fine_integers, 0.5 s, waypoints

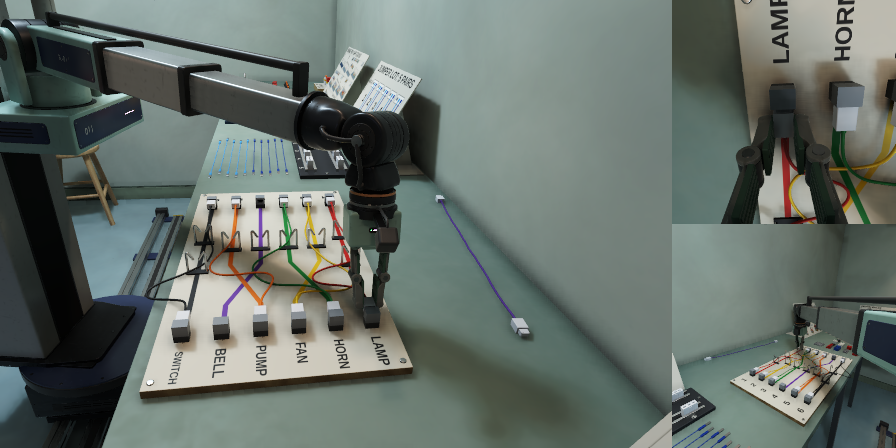R 800 -528 42, 2 -15 -99, -98 -20 0, 16. Camera 759 -1054 415, -2 90 -44, 100 4 4
79981,-52839,4202,23483,-19261,1735,1579

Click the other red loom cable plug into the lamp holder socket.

79975,-53121,4099,23407,-19217,1920,0
